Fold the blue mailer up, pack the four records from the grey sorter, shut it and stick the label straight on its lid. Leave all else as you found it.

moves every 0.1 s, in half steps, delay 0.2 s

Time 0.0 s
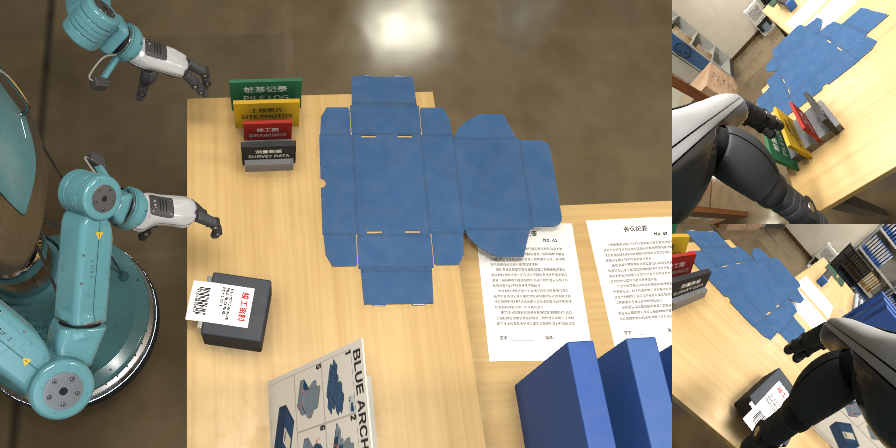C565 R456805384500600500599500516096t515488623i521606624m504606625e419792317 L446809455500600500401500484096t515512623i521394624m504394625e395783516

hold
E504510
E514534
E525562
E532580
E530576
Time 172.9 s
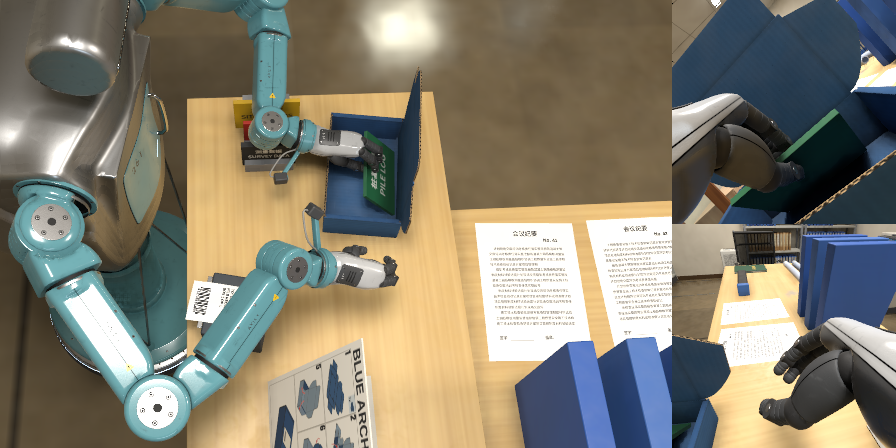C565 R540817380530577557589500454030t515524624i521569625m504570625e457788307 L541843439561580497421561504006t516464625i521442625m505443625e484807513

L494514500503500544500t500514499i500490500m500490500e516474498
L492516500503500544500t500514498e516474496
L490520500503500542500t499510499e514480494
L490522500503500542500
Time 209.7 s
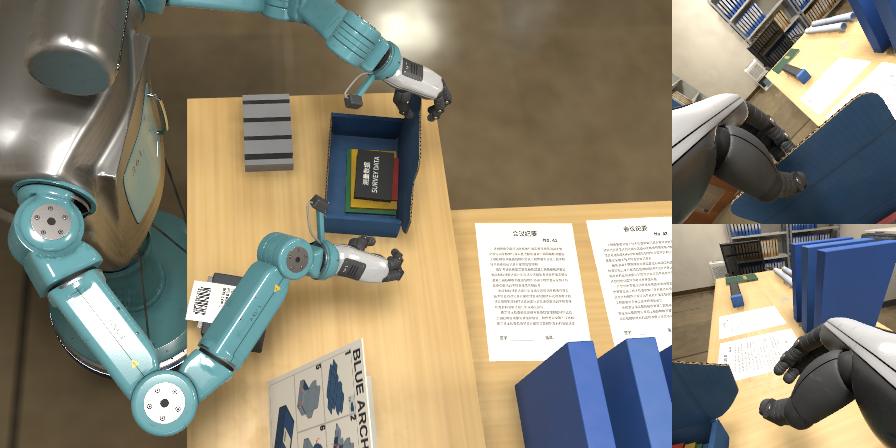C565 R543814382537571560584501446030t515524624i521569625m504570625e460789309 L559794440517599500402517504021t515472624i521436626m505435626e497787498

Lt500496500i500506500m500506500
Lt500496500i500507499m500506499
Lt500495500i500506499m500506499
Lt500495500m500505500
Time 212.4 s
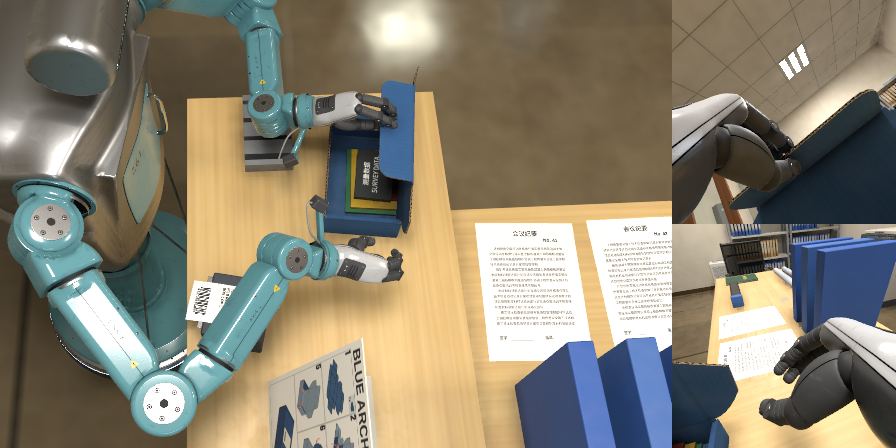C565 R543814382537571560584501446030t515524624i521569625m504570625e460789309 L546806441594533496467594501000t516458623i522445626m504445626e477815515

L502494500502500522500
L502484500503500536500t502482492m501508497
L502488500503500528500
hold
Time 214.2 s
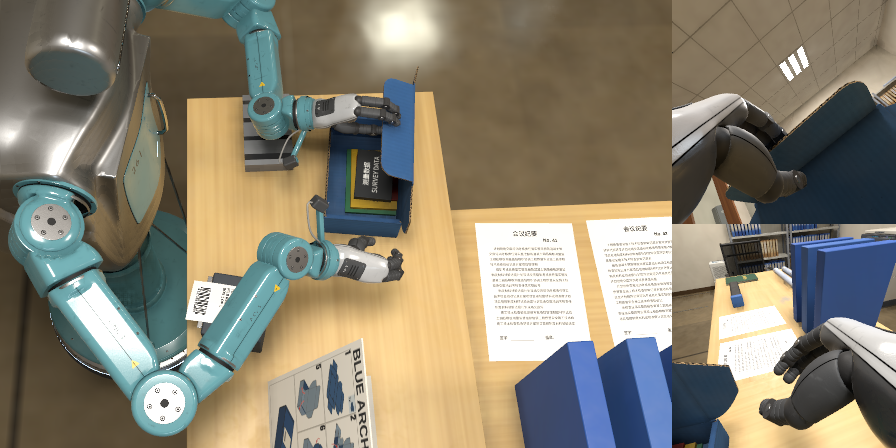C565 R543813382537571560584501446030t515524624i521569625m504570625e460789309 L546807441593537496463593501032t515474624i521427624m504429626e476815515

Li500507503m499499499
Li500506501m500503500
L490496502m500505501
L472490503i500505500m500505501
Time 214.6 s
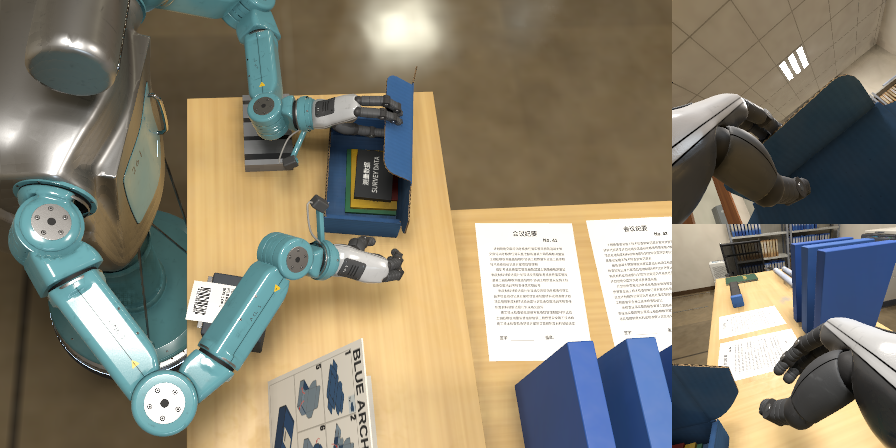C565 R543813382537571560584501446030t515524624i521569625m504570625e460789309 L546807441593537496463593502043t515480625i521423625m504420624e476815515

L458484503i499504500m500504501
L452480503e496500508
L460484521496502512500
L477492548493504528500
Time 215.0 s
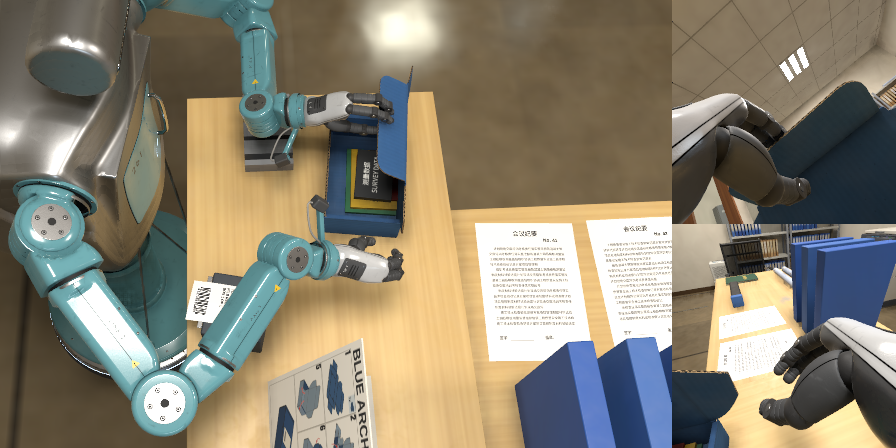C565 R543814382537571560584501446030t515524624i521569625m504570625e460789309 L541805441593537496463593502038t515480625i521427626m504426625e475816516

L493500574489504544500
L508506590485506552500i500501500e474438593
L518512596483506556500e468418601
L522514596483506558500
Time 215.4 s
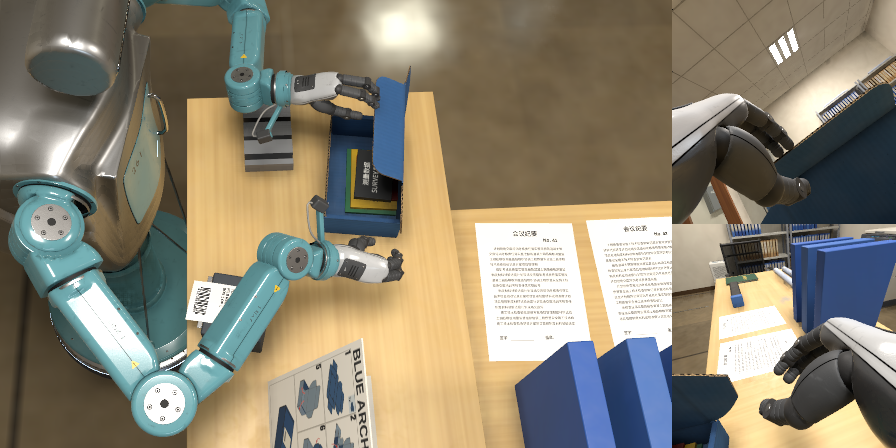C565 R543813382537571560584501446030t515524624i521569625m504570625e460789309 L535804450584553492446584498038t515480625i521428626m504427625e472812525

L524516592477504554500
L526518588467498551500i501500500
L530518579459492543500
L529516569453486535500i500499500
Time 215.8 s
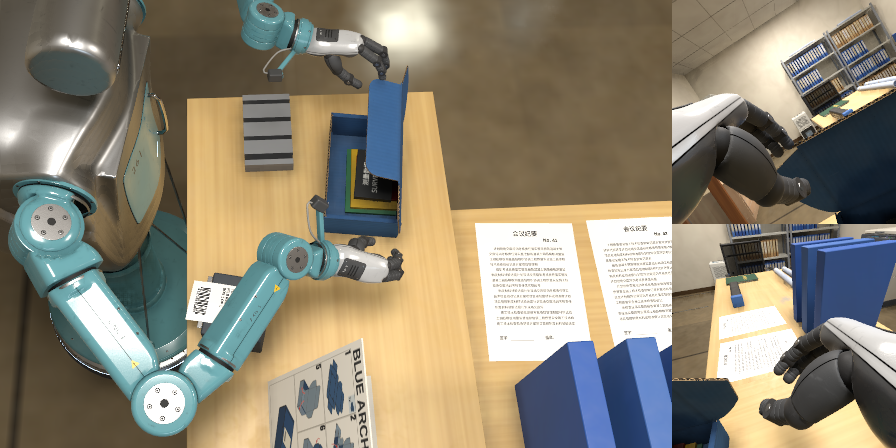C565 R543813382537571560584501446030t515524624i521569625m504570625e460789309 L538807469557580479418556491037t515480625i521428626m504427626e464795545

L529520561451482531500
L531522559449480529500i500499500
L529520553452480525500
L523516546460484521500
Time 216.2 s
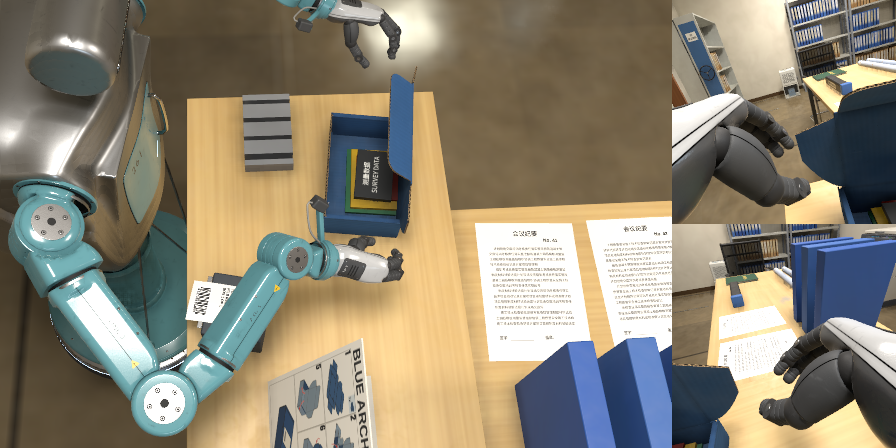C565 R543813382537571560584501446030t515524624i521569625m504570625e460789309 L543811483538582456408526470038t515480625i521428626m504427626e455786553

L517512532472488515500
hold
L502502504498498502500
hold
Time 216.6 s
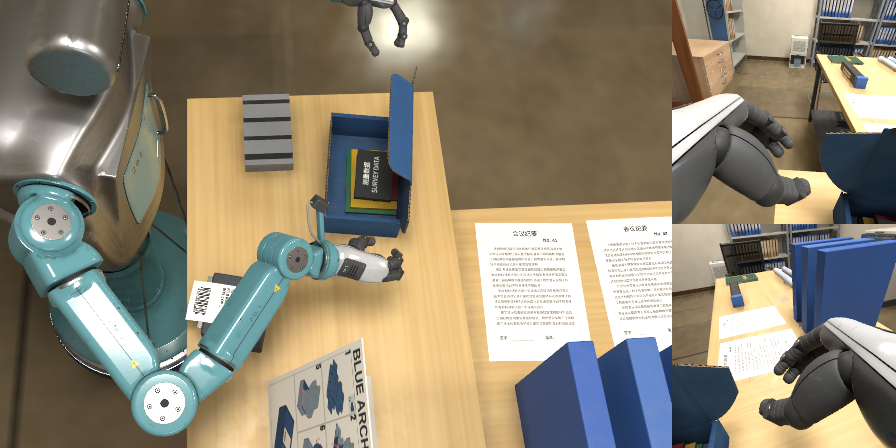C565 R543813382537571560584501446030t515524624i521569625m504570625e460789309 L548814492532571437411501455038t515480625i521427626m504427626e451784555

hold
R526506511502508498500t500497500i500504500m500503500 L526506489498494498500e522516488
R552514523506514496500t500496500m500504500 L552514479496486496500e545536471
R565520535506518496500 L561518469494482496500
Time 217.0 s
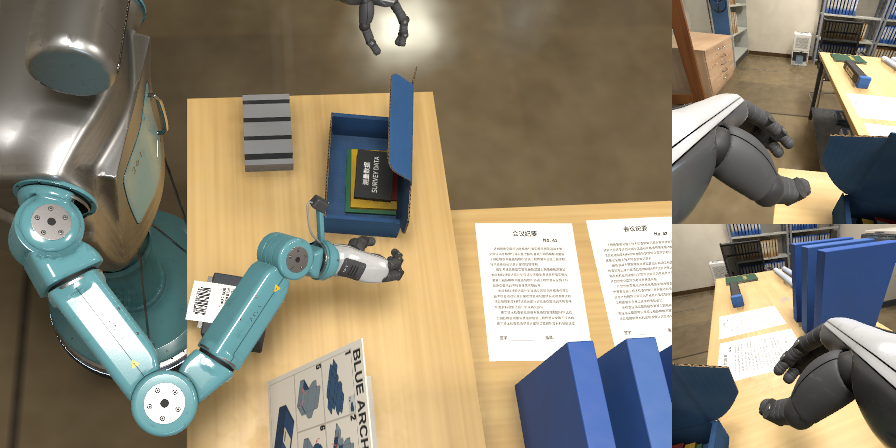C565 R543813382537571560584501446030t515524624i521569625m504570625e460789309 L548814493532571437411500454038t515480625i521427626m504427626e451784555

R557516541506518496500 L553516463494484498500
R531512547504512496500 L527512457496488498500
R509512550 L503512454
R499510548 L491510452
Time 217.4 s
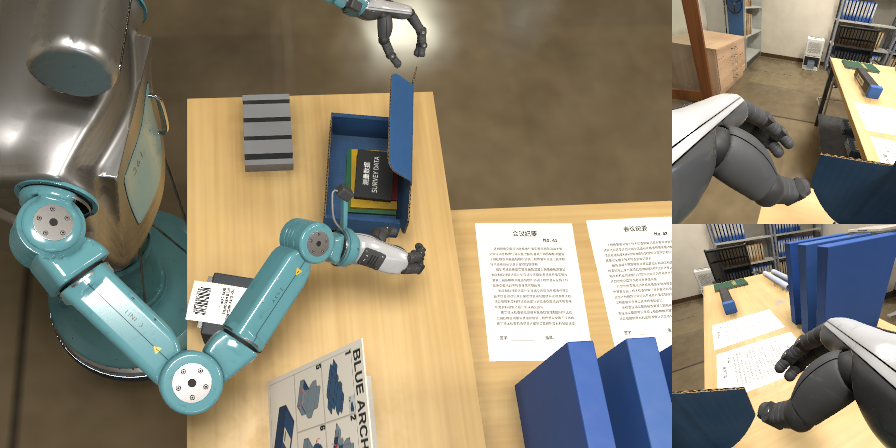C565 R555816388546568558578501437038t515520624i521573625m504573625e468794319 L559817487540568438416499445038t515480625i521427626m504427626e461792548

R499508546500502500500e521504534 L491510454500498500500
R499506528 L495506472
L498502490
hold
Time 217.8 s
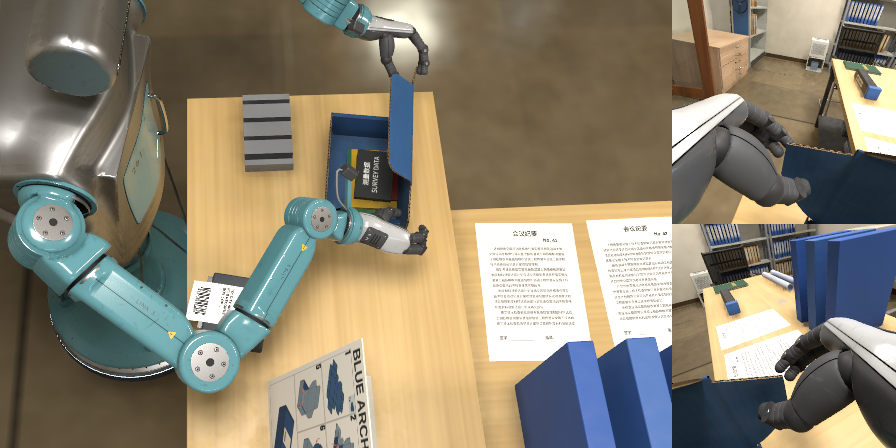C565 R556819398548567557576501435038t515520624i521573625m504574625e473797327 L559819477542567439418500443038t515480625i521427626m504427626e466798542

R500500500
hold
Rt500506500i500496500m500495500 Lt500494500i500507500m500505500
L500500500
Lt500494500i500507500m500506500
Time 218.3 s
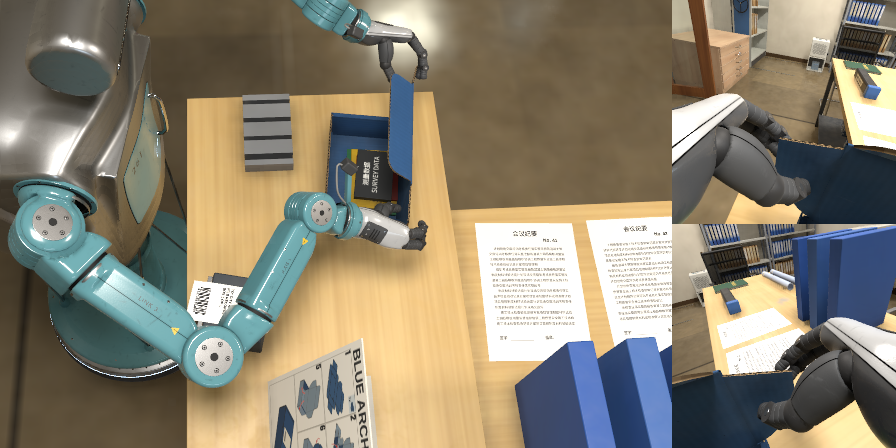C565 R556819400548567557576501435038t515520624i521573625m504574625e474796328 L559820476542567439418499442038t515480625i521427626m504427626e466798542

Rt500504500i500496500m500495500 Lt500494500i500507500m500506500
Rt500504500 Lt500495500i500507500m500506500
Rt500504500i500497500m500495500 Lt500495500i500507500m500506500
Rt500504500i500496500m500495500 Lt500494499i500507499m500501499
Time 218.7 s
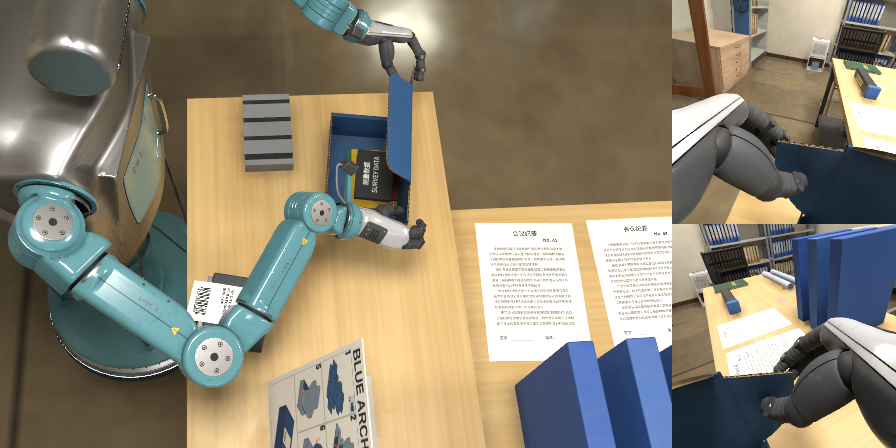C565 R556819400548567557576501435026t515527624i521568625m504567625e474797328 L559820476542567439418499442022t515472625i521436626m504434626e466798542

Rt500504500m500495500 Lt500495499i500507499
Rt500499500i500496500m500495500 Lt500495500i500506500
Ri500496500m500495500 Li500505500
Ri500496500m500495500 Lt500501500i499501499
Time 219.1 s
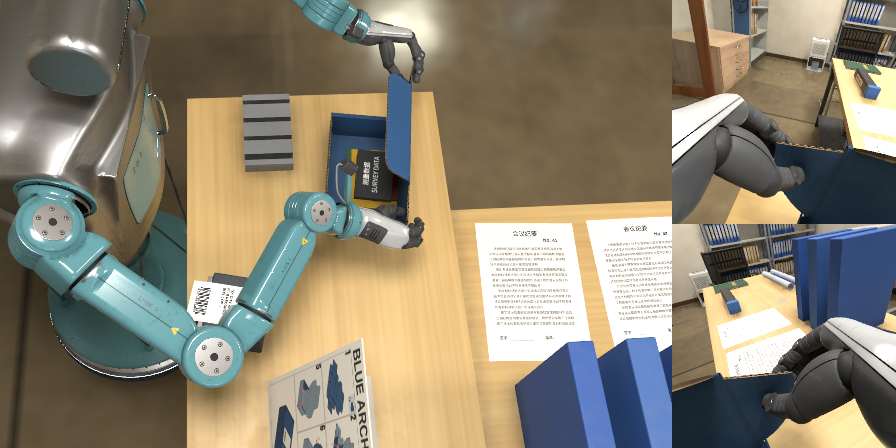C565 R555819400548567557576501435017t515530625i521564625m505561625e474796328 L559820476542567439418499442011t515466624i522445625m504436625e466798541

Ri500496500m500495500 Lt501490496i499507496m500503499
Ri500496500m500495500 Lt503479492i498513494m500507498
Ri500496500m500495500 Lt504473488i499516493m500509497
Ri500496500m499500500
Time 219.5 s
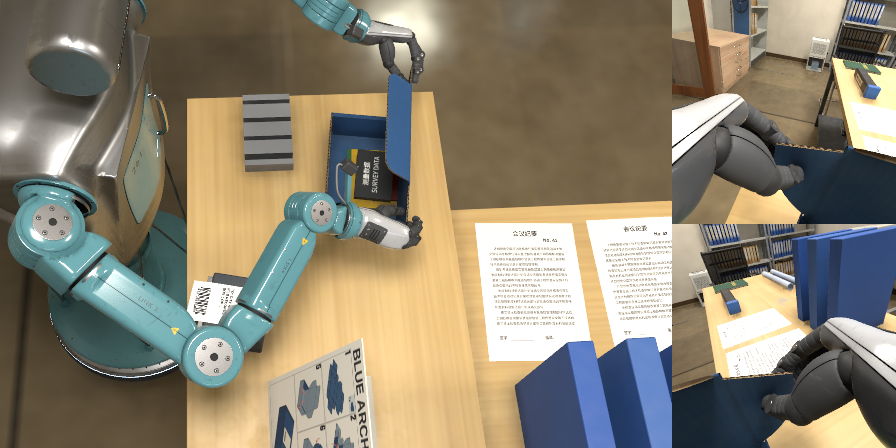C565 R556819400548567557576501435014t515528624i521559625m505556625e474796328 L559820476542567439418499443006t515464624i521448624m504437624e466798542

Ri500496500 Lt504476489i498514493m500507497
Ri500495500 Li494512494
Ri500495500 Li494513494
Rt501512497i500495498m501495498 Li498515493
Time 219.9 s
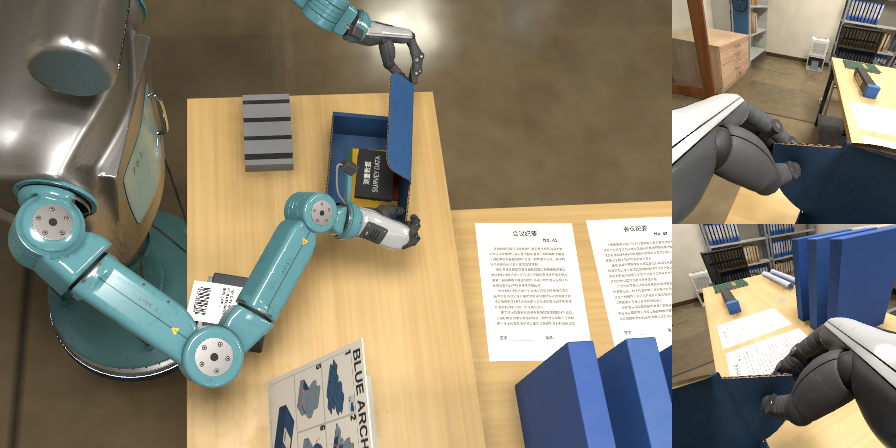C565 R556819400548567557576501435011t515528624i521554625m504555626e474796328 L559820476542567439418499443000t514460623i523450624m504439624e466798541

Rt502522493i499490494m501492496
Rt502525491i499489493m501491495 Lt506477490m501508498
Rm501490495
Rt503523491i499490495m501489495
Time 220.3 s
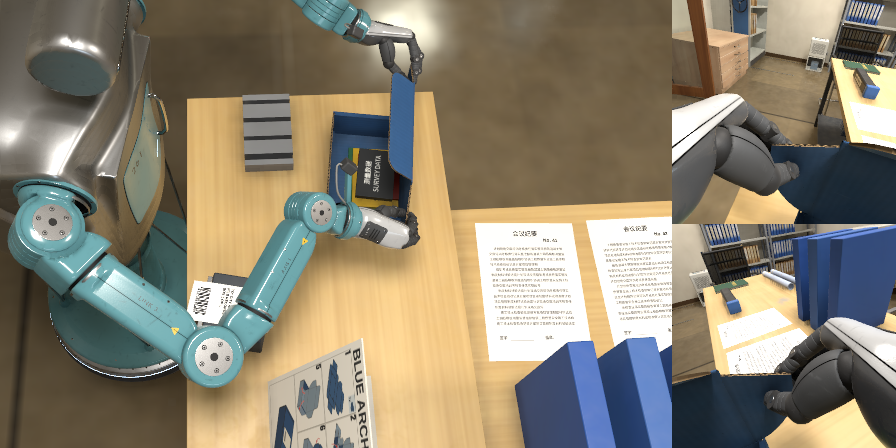C565 R555819400548567557576501435002t515534623i520548623m504554625e474797328 L559819476542567439418499443000t512460622i520450624m504441624e466798542

hold
Rt504523491i500488495m499488495 Lt509476489i500516492m500505497
Ri502487494
hold
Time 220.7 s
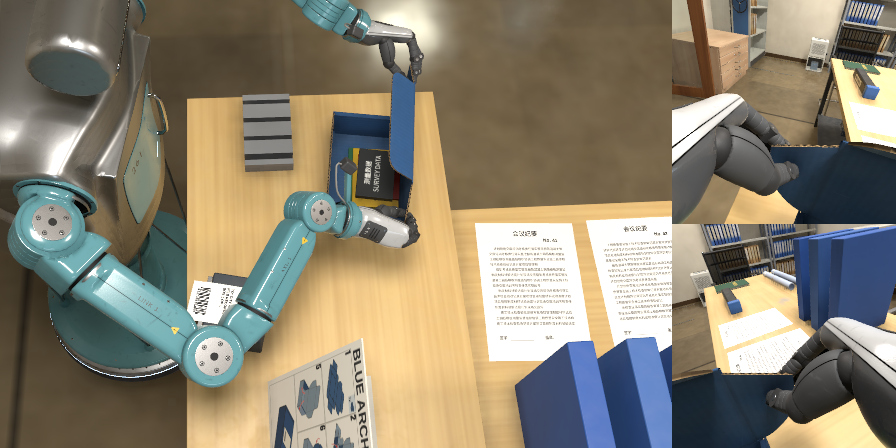C565 R555819400548567557576501436000t514535623i517548623m506552625e474797329 L559819476542567439418499443000t512460623i519450624m505442624e466798541

Rt505524490i498490495
hold
R500502496500504500500
R486502502498514500500 L484502496502488500500
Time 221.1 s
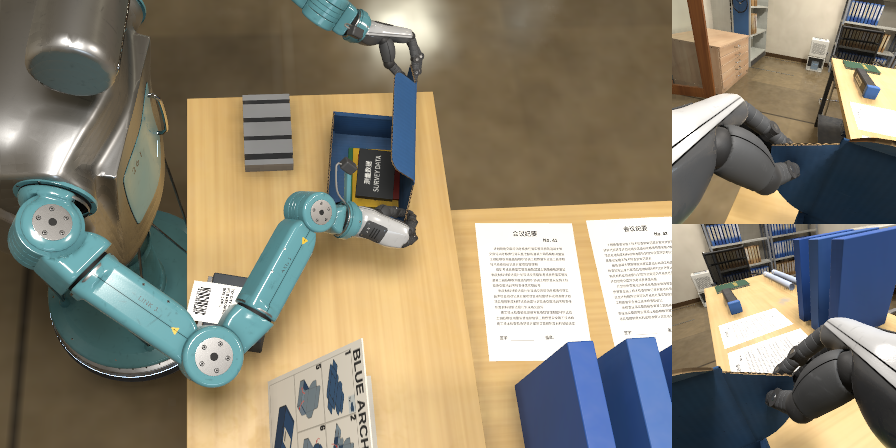C565 R555819400548567557577501436000t514535623i521546623m502552625e474796328 L559819476542567439418499443000t513460623i522450624m505442624e466798541

R466502511498528500500 L464502491502472500500
R456502521500538502500 L452502481500462500500
R459500533502540502500 L453502471498460500500
R469500547500540500500 L461500457498462500500
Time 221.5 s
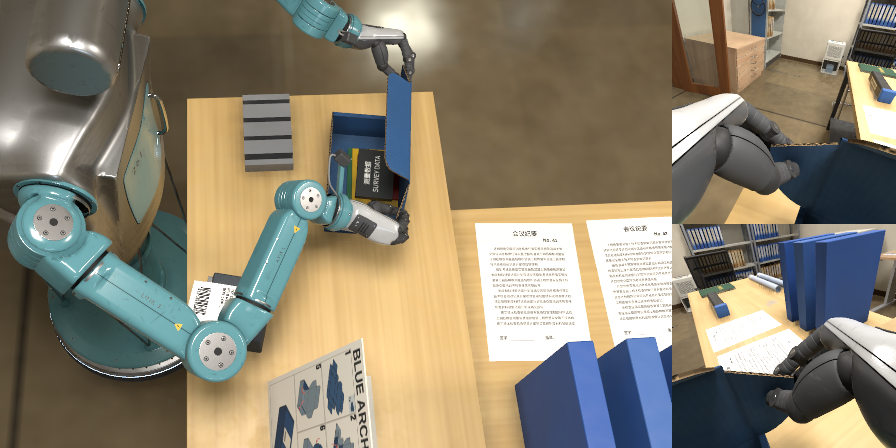C565 R551819401555567550567500426000t514535623i521546623m502552626e474798331 L555820475550568446426500433000t513459622i522450624m505441624e466800540

R477500556500538500500t505522491i498487493e530508597 L469502447500462500500t509479490i497518491m500507497e546540421
R485500558500536500500t503522491i498485492m502494497e526502602 L479502442500464500500
R491502558500532498500t500522490i498485492m502497498e520500600 L487504440498466498500
R481510550502518492500 L481510454498478492500t507480491i496521490m500504499
